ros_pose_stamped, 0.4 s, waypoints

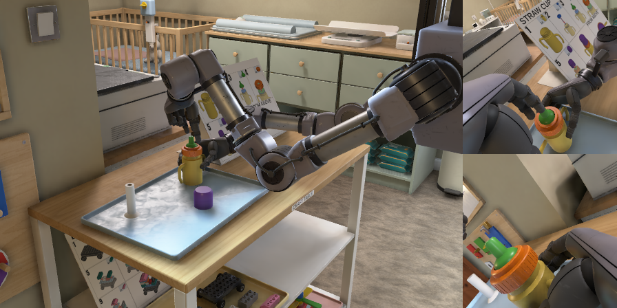R 659 182 63, -22 93 -28, 97 23 0, 51, tips 15 15 124, 24 80 126, 5 80 125, -14 80 122, -34 75 110. L 611 231 182, -13 -19 -97, -81 58 -1, 69, tips 15 -5 125, 24 -89 125, 5 -89 126, -11 -40 66, -27 -38 59. Base. Camera -207 1194 631, 54 -75 -38, -81 -59 1
right_pose: {position: {x: 0.6588, y: 0.1817, z: 0.0627}, orientation: {x: -0.495, y: -0.629, z: -0.372, w: 0.470}}
right_gripper: {position: 0.0506}
right_thumb: {thumb_x: 0.0148, thumb_y: 0.0148, thumb_z: 0.1243}
right_index: {index_x: 0.0235, index_y: 0.0803, index_z: 0.1257}
right_middle: {middle_x: 0.0050, middle_y: 0.0805, middle_z: 0.1253}
right_ring: {ring_x: -0.0137, ring_y: 0.0800, ring_z: 0.1217}
right_little: {little_x: -0.0339, little_y: 0.0748, little_z: 0.1098}
left_pose: {position: {x: 0.6109, y: 0.2311, z: 0.1822}, orientation: {x: 0.453, y: -0.884, z: 0.055, w: 0.102}}
left_gripper: {position: 0.0692}
left_thumb: {thumb_x: 0.0154, thumb_y: -0.0047, thumb_z: 0.1246}
left_index: {index_x: 0.0243, index_y: -0.0886, index_z: 0.1254}
left_middle: {middle_x: 0.0050, middle_y: -0.0894, middle_z: 0.1256}
left_ring: {ring_x: -0.0113, ring_y: -0.0403, ring_z: 0.0656}
left_little: {little_x: -0.0271, little_y: -0.0379, little_z: 0.0592}
base: {forward: 0.0000, left: 0.0000, turn_left: 0.000}

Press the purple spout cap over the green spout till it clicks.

right_pose: {position: {x: 0.6586, y: 0.1818, z: 0.0624}, orientation: {x: -0.493, y: -0.629, z: -0.370, w: 0.473}}
right_gripper: {position: 0.0357}
right_thumb: {thumb_x: 0.0185, thumb_y: 0.0550, thumb_z: 0.1121}
right_index: {index_x: 0.0225, index_y: 0.0609, index_z: 0.1223}
right_middle: {middle_x: 0.0050, middle_y: 0.0661, middle_z: 0.1225}
right_ring: {ring_x: -0.0138, ring_y: 0.0749, ring_z: 0.1208}
right_little: {little_x: -0.0342, little_y: 0.0746, little_z: 0.1098}
left_pose: {position: {x: 0.5555, y: 0.2843, z: 0.1328}, orientation: {x: 0.715, y: -0.659, z: 0.171, w: 0.157}}
left_gripper: {position: 0.0695}
left_thumb: {thumb_x: 0.0153, thumb_y: -0.0049, thumb_z: 0.1246}
left_index: {index_x: 0.0246, index_y: -0.0887, index_z: 0.1254}
left_ring: {ring_x: -0.0116, ring_y: -0.0402, ring_z: 0.0650}
left_little: {little_x: -0.0274, little_y: -0.0378, little_z: 0.0593}
base: {forward: 0.0005, left: -0.0001, turn_left: 0.000}
